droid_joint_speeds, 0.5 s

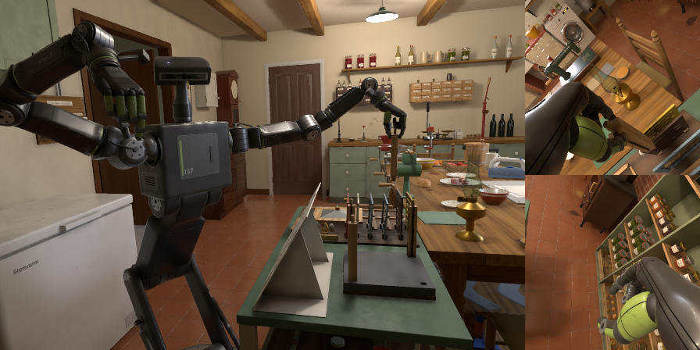R joints 10 116 25 110 111 -79 30, 377 -358 487, 0 0 -100, 100 0 0, 22, tips 15 21 124, 15 72 125, 6 43 74, -10 40 66, -21 39 60. L joints 96 68 -46 45 61 -89 -14, 471 678 408, 0 -1 -100, -95 -30 1, 9, tips 16 -30 125, 15 -64 126, 7 -44 68, -10 -41 61, -22 -41 55. Torso joints 442. Base. Camera 1074 -692 514, -69 70 -17, 72 70 -4

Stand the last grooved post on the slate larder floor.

[0.01, 0.00, 0.00, 0.01, 0.00, -0.01, 0.00, 0.78, 0.000, 0.000, 0.000, 0.000, 0.000, 0.000, 0.000, 0.000, 0.000, 0.000, 0.000, 0.000, 0.000, 0.000, 0.000, 0.00, 0.01, 0.00, 0.00, 0.00, 0.00, 0.00, 1.00, -0.003, 0.000, 0.001, 0.000, 0.000, 0.000, 0.000, 0.000, 0.000, 0.000, 0.000, 0.000, 0.000, 0.000, 0.000, 0.000, 0.121, -0.217, 0.003]
